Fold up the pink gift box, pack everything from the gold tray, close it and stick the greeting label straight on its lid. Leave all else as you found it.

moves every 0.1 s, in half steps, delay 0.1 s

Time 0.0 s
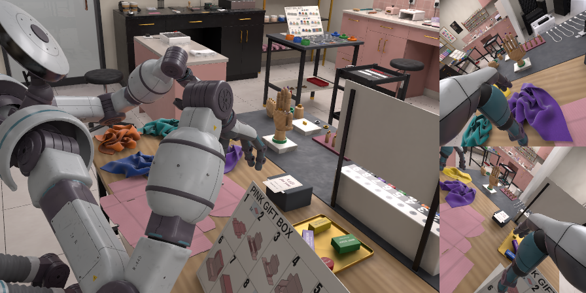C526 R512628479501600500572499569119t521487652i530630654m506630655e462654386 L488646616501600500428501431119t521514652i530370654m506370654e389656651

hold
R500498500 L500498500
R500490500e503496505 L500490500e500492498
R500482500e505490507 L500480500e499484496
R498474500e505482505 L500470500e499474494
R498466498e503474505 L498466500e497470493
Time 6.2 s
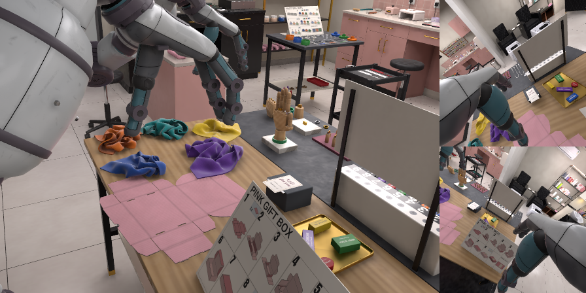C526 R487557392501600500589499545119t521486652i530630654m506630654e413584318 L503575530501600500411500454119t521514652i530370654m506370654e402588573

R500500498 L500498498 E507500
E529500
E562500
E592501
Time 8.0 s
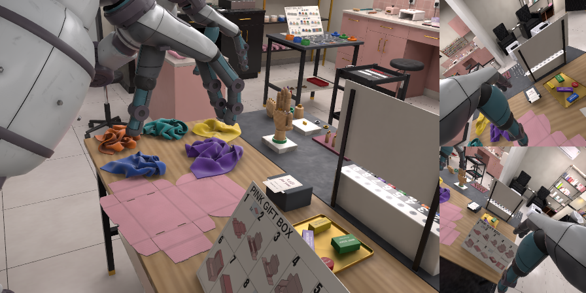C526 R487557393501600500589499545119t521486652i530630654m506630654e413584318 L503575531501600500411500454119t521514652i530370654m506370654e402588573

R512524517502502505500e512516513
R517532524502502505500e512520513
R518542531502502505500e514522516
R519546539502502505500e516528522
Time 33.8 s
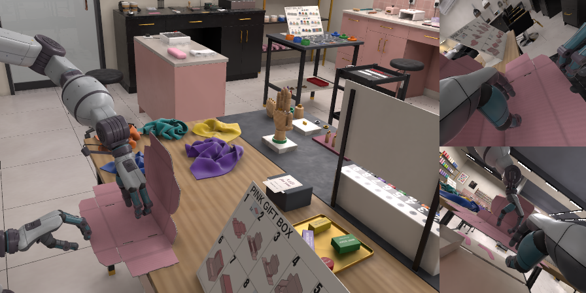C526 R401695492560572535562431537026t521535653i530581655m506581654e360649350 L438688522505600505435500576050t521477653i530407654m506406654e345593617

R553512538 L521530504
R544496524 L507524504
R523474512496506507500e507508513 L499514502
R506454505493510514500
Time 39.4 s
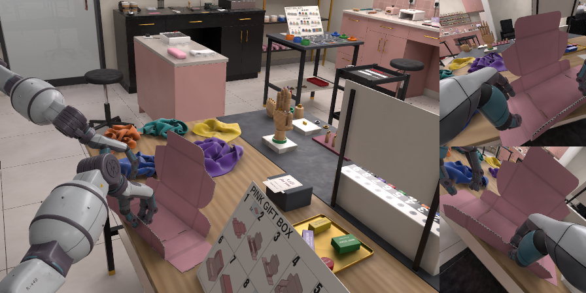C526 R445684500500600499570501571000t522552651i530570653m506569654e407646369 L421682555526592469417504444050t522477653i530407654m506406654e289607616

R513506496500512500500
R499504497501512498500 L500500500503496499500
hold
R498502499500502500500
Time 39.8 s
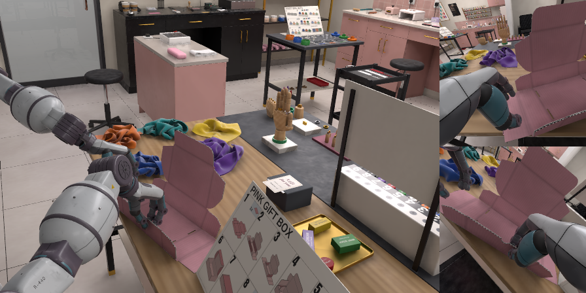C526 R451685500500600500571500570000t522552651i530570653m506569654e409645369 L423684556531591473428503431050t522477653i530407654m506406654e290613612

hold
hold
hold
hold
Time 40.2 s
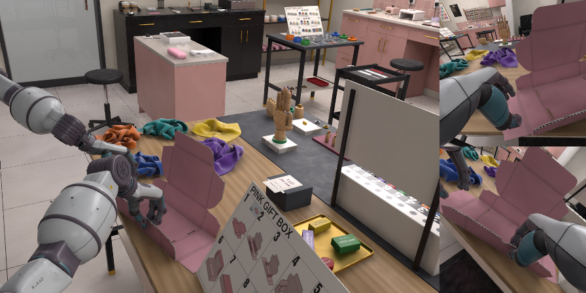C526 R450685500500600500572500570000t522552651i530570653m506569654e408646368 L423685556531591473428504430050t522477653i530407654m506406654e290613612

L502500501
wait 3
Rt502527487m500487493 Lt500502500i500497500
Lt499515501i500481498m500490500
Lt499539497i500458491m500471497
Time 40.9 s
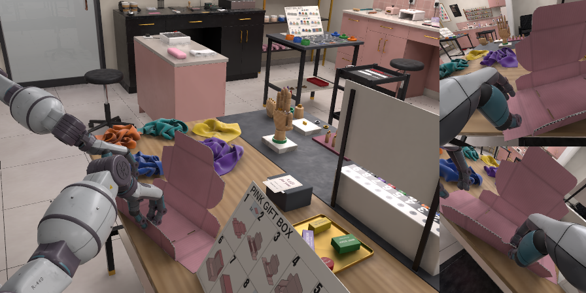C526 R450685500500600500572500570000t522552651i530570653m506569654e408646368 L423685556531591473428504430051t522477653i530406654m506406654e290613612

Lt500556485i500448484m500451488
Lt499551478i500456481m500446479
Lt500532480i500474486
Lt500513488i500486490
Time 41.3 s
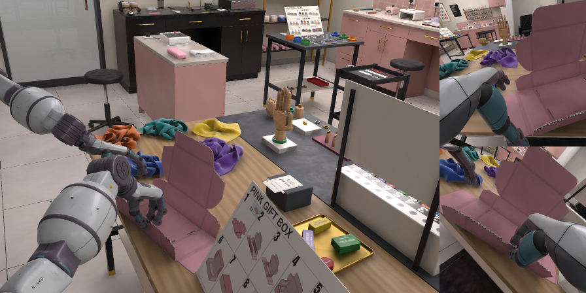C526 R450685500500600500572500570000t522552651i530570653m505569654e408646368 L423684556531591473428504430119t521531643i530354641m506360644e290613612

Lt501505495m500493495
Lt501502497
hold
R502506501 L518522496498510499500m500499499
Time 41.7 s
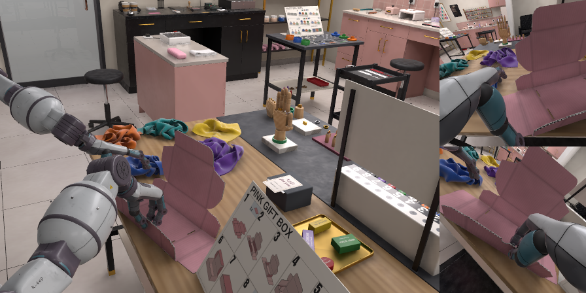C526 R450685500500600500572500570000t522552651i530570653m505569654e408646368 L423684556531591473428504430119t521544631i530341631m506341632e290613612

R502514501 L539552489495522497500
R502516501 L546550480495520497500
L539526472
R503514499 L536506464e533528483
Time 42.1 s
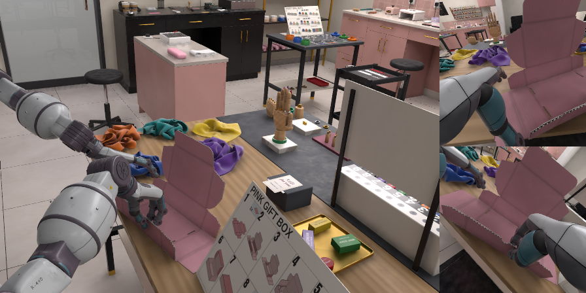C526 R450685500500600500572499570000t521552651i530569653m505569654e408646369 L429692553528590468421503439119t522545630i530340631m506340631e294616611

Rt502526488i499481491m502487493 L534502463t500499501i500501501m500501501e535526484
Rt505530486i500482492m502489495 L525500472t502495504m500504504e524520488
L514504480t507494506m500506506e514518489
L505502494500498500500t502500500i501501501m500508508e504508496
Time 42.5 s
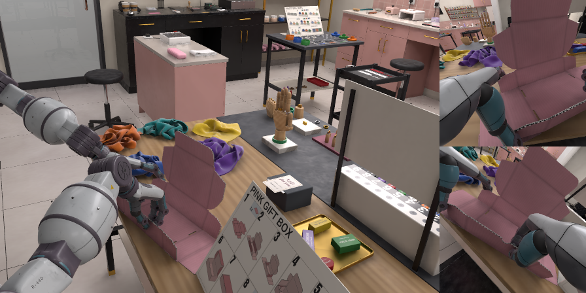C526 R451685499501600500572499569000t521552651i528569653m506569654e408645369 L435693547528590467420503440119t519544630i529340630m506341632e301621608

L499496502m500509508
L498492504m500511509
L498490504m500511509
L498490504m500512508
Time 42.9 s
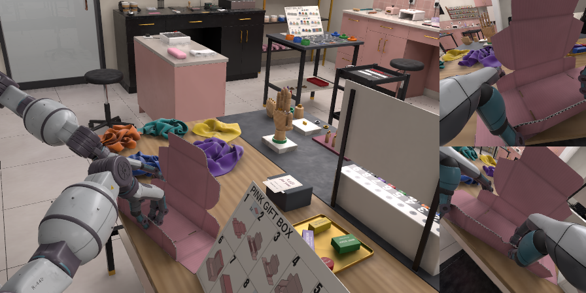C526 R451685499501600500572499569000t522552651i532569653m507569654e408645369 L435692546529590467420503439119t521544631i530340631m506351642e301622607

L497492505t500498501i500502501m500500499
L497492505t500496503i500504502m500499497
L498492504t500493505i500506504m500498498
L498492504
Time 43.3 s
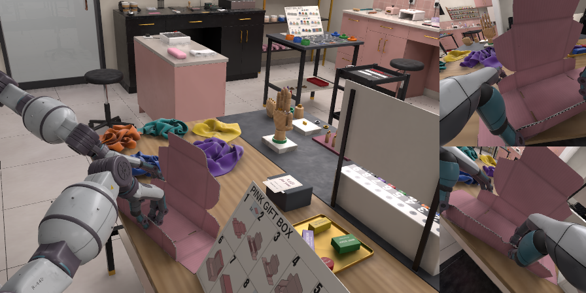C526 R451685499501600500572499569000t522552651i532569653m507569654e408645369 L434690546529590467421503439119t521542631i530342632m506357646e300621608

L498492504503500499500t500495503i500504503m500502501
L499492502504500500500t500495503i500504503m500503501
Lt500496503i500504503m500503501
L501498498504500502500t500495504i500504503m500503502
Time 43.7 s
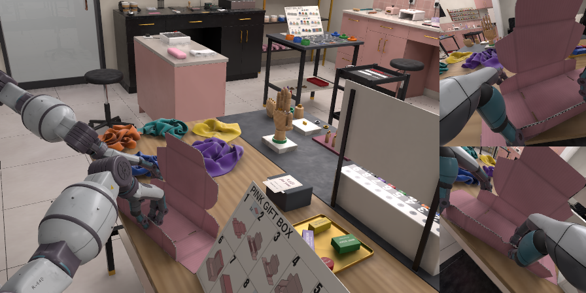C526 R451685500501600500572499569000t522552651i532569653m507569654e408645369 L434689547529590469421504439119t521536636i530347636m506358646e300620609

L501498498504500500500t500495504i500504503m500503502
L504500497504500500500t500495503i500504503m500504502
L504500496t500495502i500504502m500504501
L505502494504500502500t500496502i500504502m500504501
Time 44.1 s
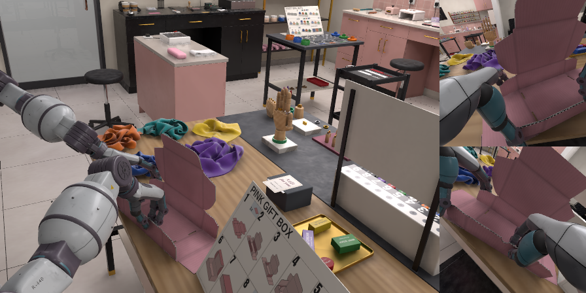C526 R451685500501600500572499569000t522552651i532569653m507569654e408645369 L434688547529591471421506439119t521531640i530351639m506362649e301621608

L506502492t500496503i500504502
L506500492504500500500m500503501
L505500494t500497502i500503502m500503501
L506500492504500502500t500491504i501507505m500505503
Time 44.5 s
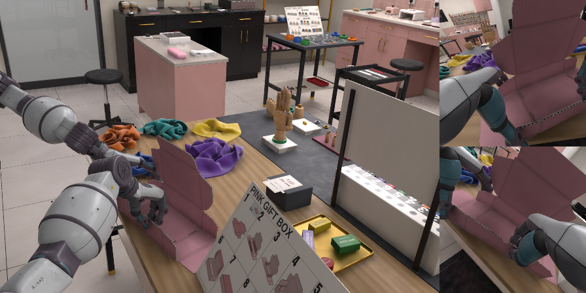C526 R451685500501600500572499569000t522552651i532569653m507569654e408645369 L435688545528592473421507439119t521526644i529355641m506365649e302622607

L507502490504500502500t501488505i501509505m500507503
L517502479508498502500t501487504i501510505m500507503e531518487
L531504466514494503500t501489503i501510505m500507503e553536471
L541502454519494507500t500489503i501512506m500508503e574546459
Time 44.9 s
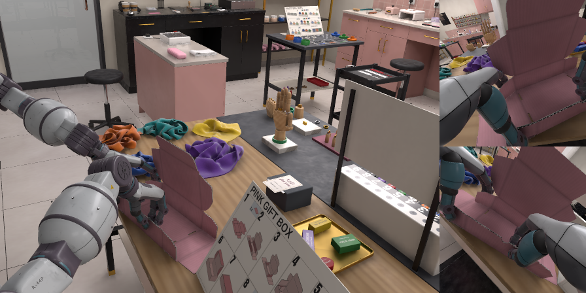C526 R451685500501600500572499569000t522553651i532569653m507569654e408646369 L436688543528593477422508438119t521515648i528362645m505372653e306625605

L543502450521498515500t500489503i502512506m500508502e588542455
L539504455521500517500t500488503i502512506m500507501e586532458
L532504463517500515500t501488503i503512505m500506500e573522465
L523502476514500512500t501485504i502513506m500512499
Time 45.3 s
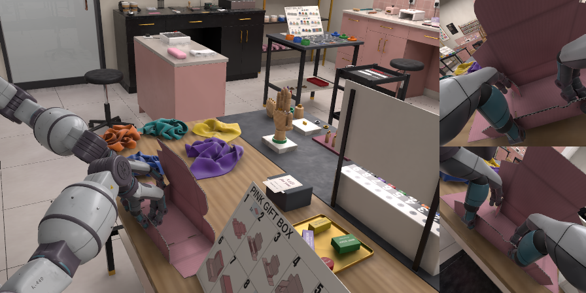C526 R451685500501600500572499569000t523553651i532571653m507567653e408646369 L444689535521597491424510436105t521503652i528374651m505381655e322633596

L519502485512500511500t503470502i501524503m500521497
L513502491508500506500t503470501i501522502m500519498
Rt501529486i497478491m500491496 Lt503475500i500516500
L485500521494498495500t504478497i500512498m501510499
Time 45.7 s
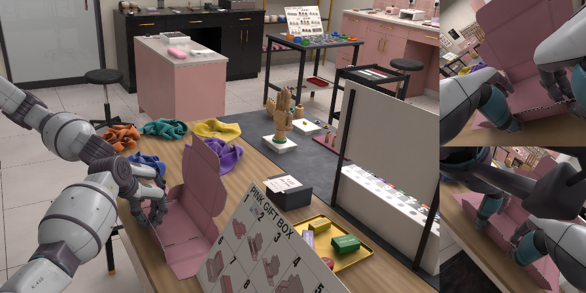C526 R451685500501600501573499569000t525553651i532573654m507566653e408646369 L447689531514599499423510437065t519484655i529397656m506401653e331636591

L458498553481496484500t504474493i500517496m501516498e409474546
L435496575473496478500t500501499i501503499m500507502e370454567
L426492584474500476500t499512500i501494500m500492502e360436568
L445494560481502484500t498520502
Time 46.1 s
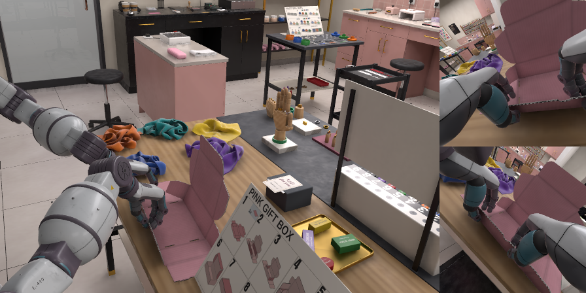C526 R451685500501600501572499569000t524553651i528573654m507566653e408646369 L440689539523597489425510434030t523465651i529413654m506415652e315631599

Rt500530485i501477490m500493497 L477498524t500509500m500491500
Lt500502500
hold
L499502502t500499500
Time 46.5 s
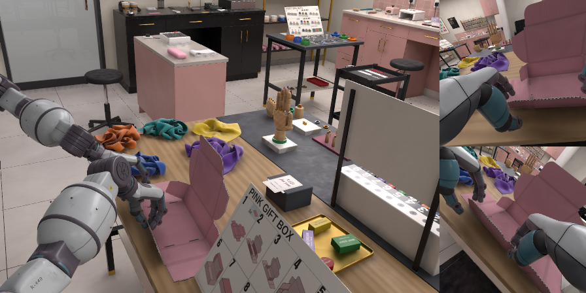C526 R451685500501600501572499569000t524552651i529573654m506566653e408646369 L433688546530593481425510435059t521482653i530403655m506403654e302624606

Rt499530485m500494497
hold
L499502502
hold
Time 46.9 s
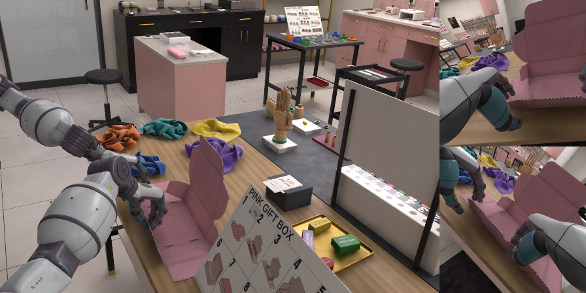C526 R451685500501600501572499569000t524552651i529573654m506566653e408646369 L433688547530594481425510434058t521481653i530403655m506403654e302624606

Rt498530485
hold
hold
L502472501
Rt497530485m501495498 L504442502500498500500
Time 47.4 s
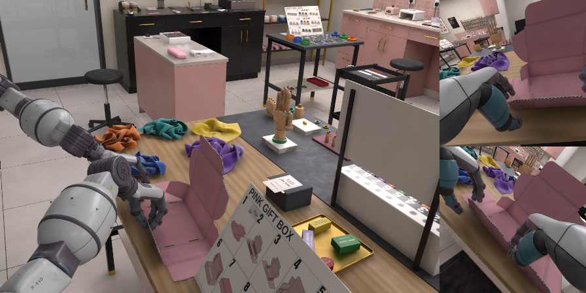C526 R451685500501600501572499569000t524552651i529573653m506566653e408646369 L432688547530594481425510434058t521481653i530403655m506403654e302624606

L504430502e509476518
L503434499502504501500t500502500i500498500m500498500e512472522
R499508502497490501500 L506448492509526505500t500505500i500494500m500495500e517462529
R500502504497482501500t496529485 L505470482517548511500t500506500i500493500m500494500e526452533
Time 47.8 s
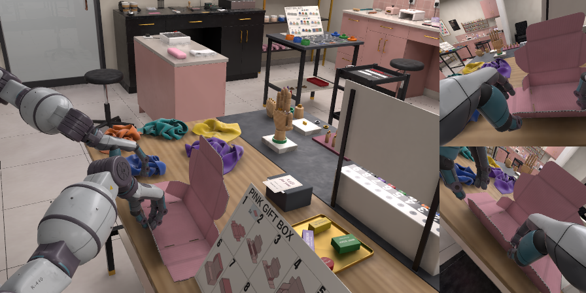C526 R451685500501600501572499569000t524552651i529573654m506566653e408646369 L433673547529594481423511437059t521482653i530402655m506402654e303619609

R502496510498480504500 L498486472520558514500m500495500
R504494511499484502500 L487498464520560514500
R500498504499502502500 L478506460520562514500
R495504497499518502500m500492496 L472510459520562514500
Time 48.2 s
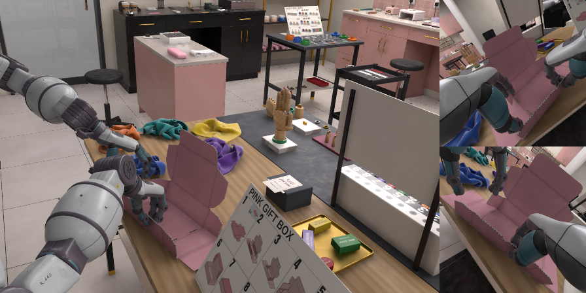C526 R452684502501600500564500577000t522553651i529571653m506568654e412643369 L431671540513598488404510476070t521487653i530396655m506397654e309610615

R495506497501516503500 L468512457518562513500e536462518
L469512460516556513500e538464514
R501502498500502500500 L481508475511536510500e525478508
hold
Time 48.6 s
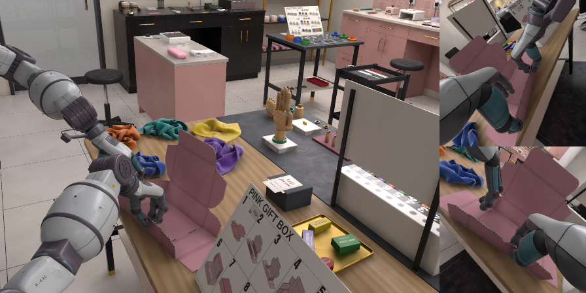C526 R451685502500600500571500571000t521553651i529571653m505569654e409646370 L424673533501600500402501518071t521487653i530396655m506396654e316603619

hold
hold
hold
hold
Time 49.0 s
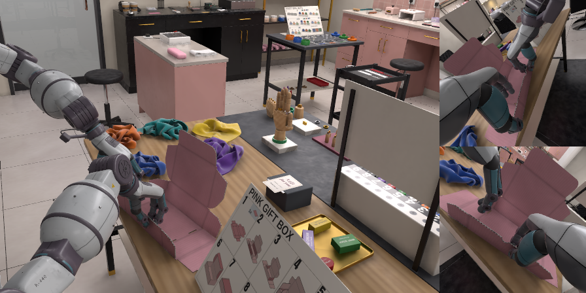C526 R451685501500600500571500571000t521553651i529571653m505569654e409646370 L424673532500600500402500520071t521487653i530396655m506396654e317602619

L502500496
Rt497528486m501490496 L503500495
hold
L500502500
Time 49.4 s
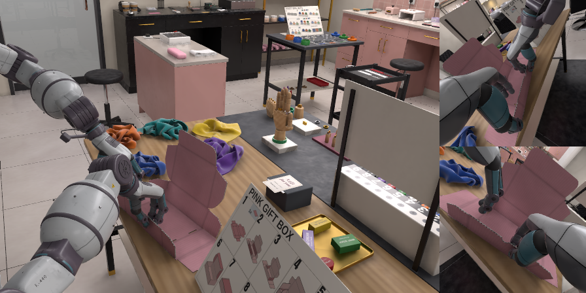C526 R451685501500600500571500571000t521553651i529571653m505569654e409646370 L424673531500600500402500520071t521487653i530396655m506396654e318602619

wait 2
R500514500 L504530502500504500500
R500524500 L510558503500508500500
R500524500 L512570504500508500500
R502524501t505529486i500481492m501488494 L513562505500510500500t500497500i500502500m500502500
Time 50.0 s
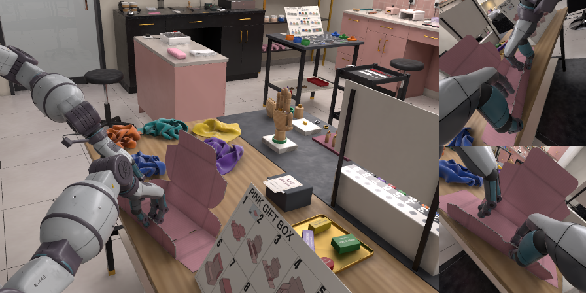C526 R451685502501600501571499571000t521553651i529570653m506569654e409646370 L425679532500600500403500523071t521487653i530396655m506396654e318604618

L513540502500524500500t500494500i500505500m500505500e518490505
L514512503498540499500t500494500e531460518
L516498508498550499500i500505500m500505500
L517498511498556499500t500497500m500501500
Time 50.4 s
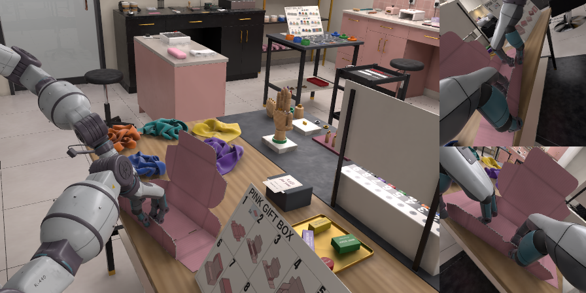C526 R451685502501600501571499571000t522553651i529570653m506569654e409646370 L427688532500600500409500541062t521483653i530400655m506400654e322603618

L520496510498556499500t501485498i500511499m500505499
L521498508499554502500t502471494i500520497m500509498
L522498505499554502500t503462490i500526495m500513497
L524498501499552502500t502474493i501518496m500509498
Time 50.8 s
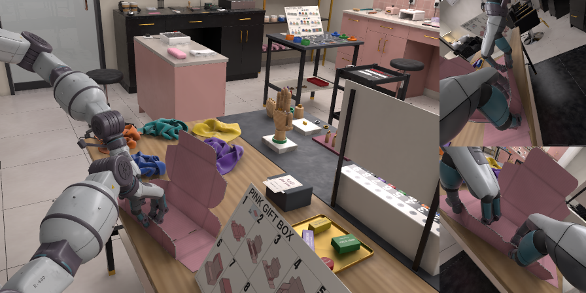C526 R451685502501600501571499571000t522553651i529570653m506569654e409646370 L431688534500600501432500573043t523471652i529408654m506406653e334590621

L526498493498546499500t500487497i501511498m500509499
L528498489500540500500t499499501i501503500m500505500e549500482
L530498486500524500500t498508503i501496502m500501501e545502482
L535498484t498515505i501490504m500497502
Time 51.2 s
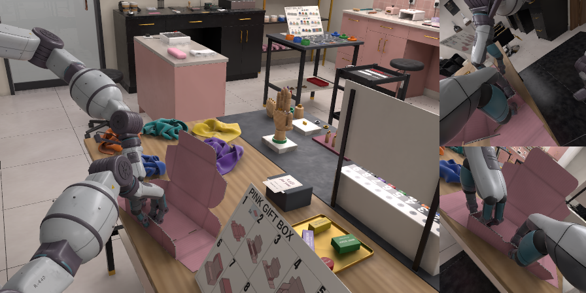C526 R451685502501600501571499571000t522553651i529570653m506569654e409646370 L435688533500600500460500592005t524448647i529428650m506418652e345587619

L533500483500492500500t498522505i500485504m500493503
L532500485500482500500t498515504i500490503m500498502
L526500484500478500500t498511502i500496501m500499501
L520500483500478500500t499500501i500501500
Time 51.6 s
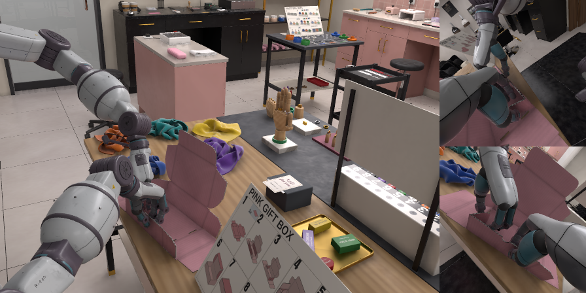C526 R451685502501600501571499571000t522553651i529570653m506569654e409646370 L442688529500600500458500591035t522469653i530414654m506413654e351588616

L514500480500482500500t500495500i500501500
L510500480501488498500t501488498i500504499m500502499
L505500489501494498500t501482496i500508498m500504499
L502500501t502481495i500510497m500505498
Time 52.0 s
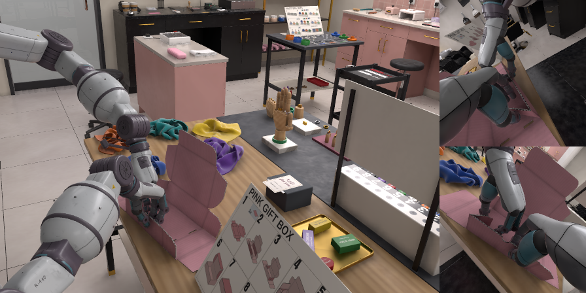C526 R452685502501600501571499571000t522553651i529570653m506569654e409646370 L445688525500600500446500584033t521468654i530415654m506414654e354588615

L499500520500494500500t501491498i500504499m500502500e491490509
L495500536500490500500t500506501i500496501m500499500
L492498547500490500500t499519503i500488502m500493501
L491498554500492500500t499515503i500494502m500498501
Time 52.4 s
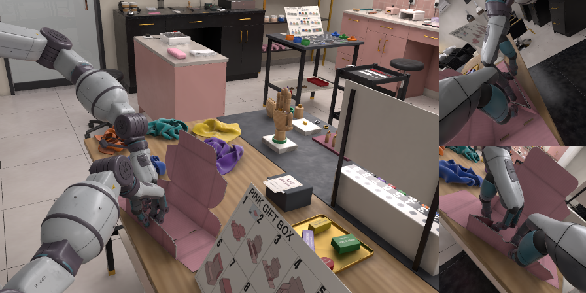C526 R452685502501600501571499571000t522553651i529570653m506569654e409646370 L445688529500600500442500581015t522455650i530422653m506418653e352587617

L494496562500490500500t499512502i500494501m500496501
L494496560499488502500t500508501i500495501m500495501
L495498540499490502500t500509500i500490500m500491500
Lt500508500i500490500m500492500
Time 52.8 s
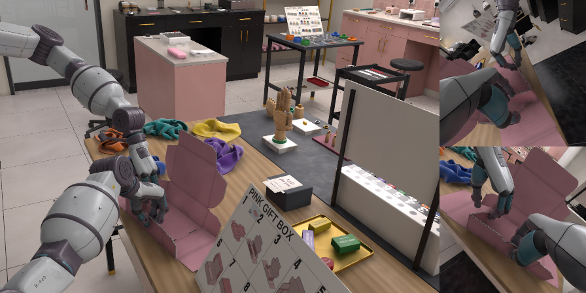C526 R451685502501600501571499571000t522553651i529570653m506569654e409646370 L442686541500600500436500577039t521472653i530412655m506412654e343585620

R498522499 L502502501i500491500
Li500498500
Li500501500m500499500
hold
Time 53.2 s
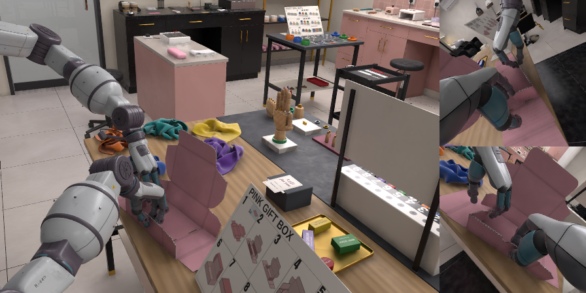C526 R451685502501600501571499571000t522553651i529570653m506569654e409646370 L442686543500600500434500575056t521480653i530402655m506405655e342584621

L504502502i500502500
hold
L504502502
hold
hold
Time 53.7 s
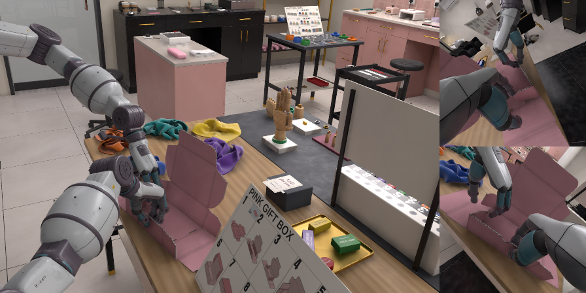C526 R451685502501600501571499571000t522553651i529570653m506569654e409646370 L442686543500600500434500576055t521480653i530404655m506404655e342584621

L488506489500502500500e499496502
L476508481
L477506493500506500500
L481502511500508500500
